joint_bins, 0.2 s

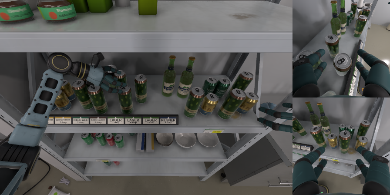R joints -8 22 57 137 68 -95 70, 395 -425 222, 83 18 -53, 21 -98 0, 76, tips 19 -46 131, 19 46 131, -19 46 131, -19 -46 131. L joints 43 29 -18 91 80 -82 51, 581 119 207, 30 -76 -57, -93 -37 0, 76, tips 18 46 131, 19 -46 131, -19 -46 131, -19 46 131. Torso joints 934. Base. Head 0 45. Camera 134 0 556, 70 0 -71, 0 -100 0

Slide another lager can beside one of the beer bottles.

128 128 128 128 128 128 128 174 128 128 128 128 128 128 128 128 128 128 128 128 119 128 124 152 99 143 168 174 128 128 128 128 128 128 128 128 128 128 128 128 128 128 128 128 128 128
